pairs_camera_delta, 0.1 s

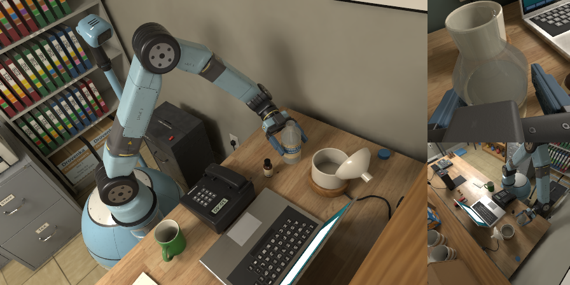R 276 9 1054, 50 79 -36, -87 46 -19, 87. Camera 893, -20 -67 -71

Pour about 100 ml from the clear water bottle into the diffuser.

position x=+0 y=-1 z=+0 rotation rx=+0.0 ry=+0.0 rz=+0.0 grip=-7
